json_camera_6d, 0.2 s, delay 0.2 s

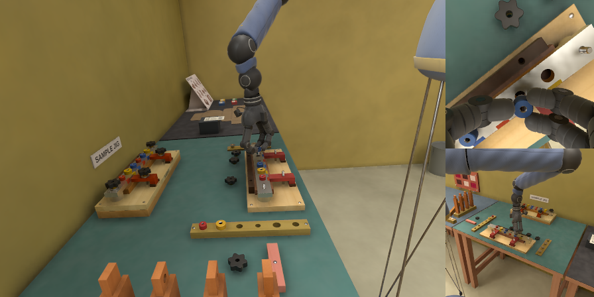R 131 8 926, 15 91 39, 70 -38 61, 11, tips 0 -17 158, 15 17 161, -15 17 160. Camera 426, -9 -93 -36
{"arm": {"position": [0.131, 0.008, 0.926], "rotation": [-0.700, -0.176, 0.692, 0.697, -0.377, 0.609], "gripper": 0.011, "thumb": [0.000, -0.017, 0.158], "index": [0.015, 0.017, 0.161], "middle": [-0.015, 0.017, 0.160]}}

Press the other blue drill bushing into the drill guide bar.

{"arm": {"position": [0.130, 0.011, 0.928], "rotation": [-0.702, -0.193, 0.685, 0.697, -0.385, 0.605], "gripper": 0.000, "thumb": [0.000, -0.007, 0.153], "index": [0.015, 0.007, 0.155], "middle": [-0.015, 0.008, 0.156]}}
